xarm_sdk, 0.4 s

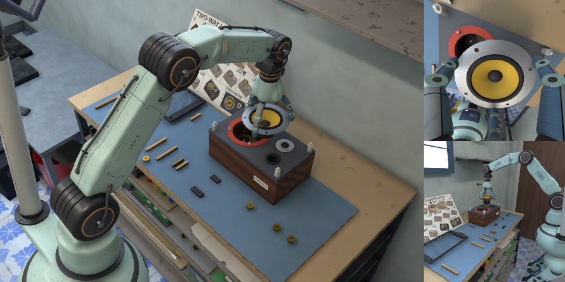R 575 -18 237, 0 -1 -100, -20 -98 1, 136, tips 0 -74 148, 67 39 147, -65 38 148. Base. Camera -233 -644 1115, 49 52 -70, 73 -68 0
arm.set_servo_cartesian([575.4, -18.3, 237.0, 179.6, -0.1, -11.5])
arm.set_gripper_position(812)
arm.move_thumb(0.0, -74.5, 148.5)
arm.move_index(67.2, 38.5, 147.2)
arm.move_middle(-65.5, 37.9, 147.7)
base.move(0.0, 0.0, 0.0)

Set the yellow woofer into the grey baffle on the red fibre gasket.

arm.set_servo_cartesian([582.8, 45.5, 208.6, 180.0, -0.3, -10.9])
arm.set_gripper_position(722)
arm.move_thumb(0.0, -39.4, 150.6)
arm.move_index(15.2, 11.5, 146.2)
arm.move_middle(-14.7, 11.5, 146.7)
